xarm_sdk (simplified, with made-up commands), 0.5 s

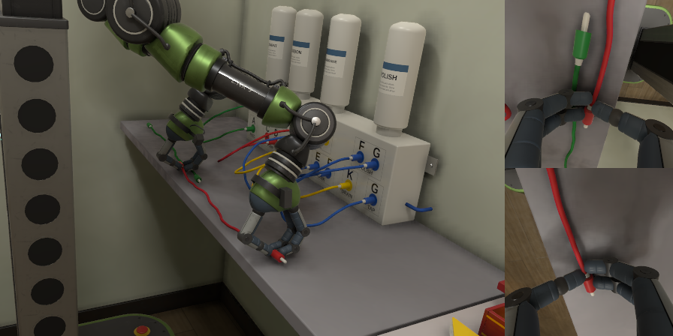R 227 -418 6, 3 -13 -99, 100 -2 3, 2, tips 0 -12 127, 12 3 130, -12 11 130. L 217 25 6, 3 12 -99, -100 0 -4, 2, tips 0 12 127, 12 -4 130, -12 -11 130. Base. Camera -188 -1060 436, 46 82 -34, 89 -46 9
right.set_servo_cartesian([227.1, -418.3, 5.6, 178.0, 7.2, 88.6])
right.set_gripper_position(16)
right.move_thumb(0.0, -12.4, 127.4)
right.move_index(11.5, 3.0, 129.5)
right.move_middle(-11.5, 11.1, 130.1)
left.set_servo_cartesian([217.1, 25.3, 5.8, -178.0, 6.8, -89.5])
left.set_gripper_position(15)
left.move_thumb(0.0, 11.7, 127.5)
left.move_index(11.5, -4.3, 129.7)
left.move_middle(-11.5, -11.0, 130.2)
base.move(0.0, 0.0, 0.0)

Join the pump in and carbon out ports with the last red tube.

right.set_servo_cartesian([226.4, -416.4, 28.9, 178.0, 7.2, 88.7])
right.set_gripper_position(0)
right.move_thumb(0.0, -7.7, 126.0)
right.move_index(11.5, -0.8, 128.2)
right.move_middle(-11.5, 7.3, 128.4)
left.set_servo_cartesian([216.5, 24.3, 28.3, -178.0, 6.8, -89.5])
left.set_gripper_position(0)
left.move_thumb(0.0, 7.3, 125.0)
left.move_index(11.5, -0.2, 127.9)
left.move_middle(-11.5, -7.0, 128.3)
base.move(-0.1, 0.0, 0.0)
